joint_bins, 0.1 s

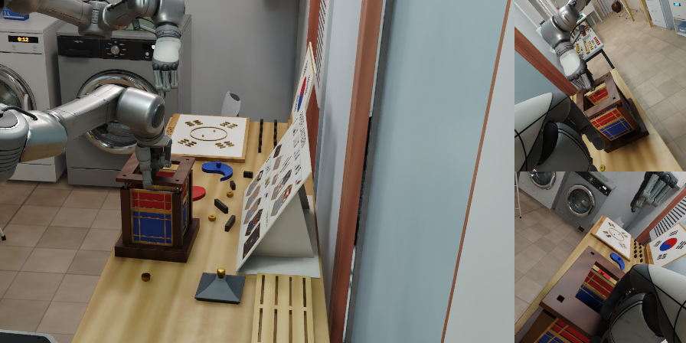R joints 53 50 -68 118 75 -51 -15, 524 -61 194, 1 0 -100, 3 100 0, 13, tips 16 31 122, 18 70 123, 7 49 68, -11 46 60. L joints 23 62 -18 131 90 -76 -25, 481 249 292, 0 0 -100, -17 98 0, 17, tips 15 -27 134, 16 -75 136, 7 -46 80, -11 -44 71. Torso joints 850. Base. Camera 848 -1397 842, -6 91 -41, 100 9 4

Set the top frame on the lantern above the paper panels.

128 128 128 128 127 128 128 0 128 128 128 128 128 128 128 128 128 128 128 128 128 128 128 128 128 128 128 42 128 128 128 128 128 128 128 128 128 128 128 128 128 128 128 128
